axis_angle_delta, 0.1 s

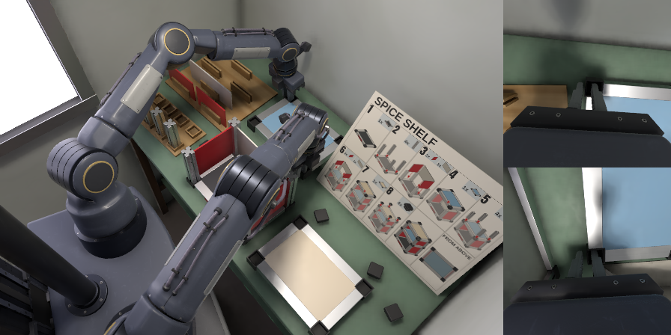R 568 133 812, 0 0 -100, 96 27 0, 16. L 665 400 814, 17 4 -98, 26 -96 0, 15. Base. Camera 211 -342 1746, 22 49 -85, 92 -40 0

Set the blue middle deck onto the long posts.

right position: 0.0 0.0 0.0; gripper: 0.3
left position: 0.0 0.1 -0.1; rotation: 0.67 -0.73 -0.17 0.1; gripper: 0.3
base: 0.0 0.0 0.0
